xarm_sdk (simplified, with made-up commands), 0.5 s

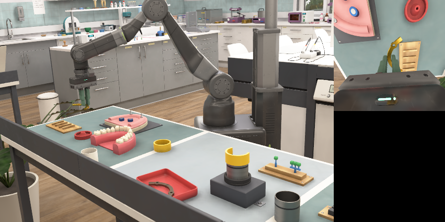R 654 52 107, 0 0 -100, 72 69 0, 12. Base. Camera 228 1702 515, 4 -96 -27, -100 -3 -5
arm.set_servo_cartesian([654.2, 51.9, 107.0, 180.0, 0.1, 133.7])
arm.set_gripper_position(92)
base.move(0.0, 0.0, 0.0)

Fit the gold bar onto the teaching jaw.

arm.set_servo_cartesian([528.0, 47.6, 107.3, 180.2, 0.0, 133.7])
arm.set_gripper_position(0)
base.move(0.0, 0.3, 0.0)
